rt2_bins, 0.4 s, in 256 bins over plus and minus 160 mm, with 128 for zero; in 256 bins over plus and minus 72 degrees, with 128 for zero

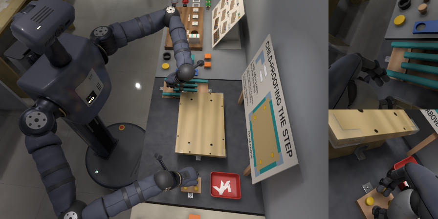R 582 -129 61, 0 0 -100, 70 72 0, 24, tips 15 27 124, 24 66 125, 6 66 126, -10 40 66, -22 39 60. L 391 275 145, 10 -4 -99, 87 -49 10, 26, tips 15 -27 124, 24 -68 125, 7 -68 125, -10 -40 66, -21 -39 60. Base. Camera 646 -364 1035, -26 47 -85, 92 38 -7

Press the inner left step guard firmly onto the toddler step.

0 125 132 104 128 128 128 191 128 128 128 128 128 128 128 128 128 128 128 128 128 128 128 128 128 128 128 128 128 142 128 129 128 128 128 128 128 128 128 128 128 128 128 128 128 128 128 128
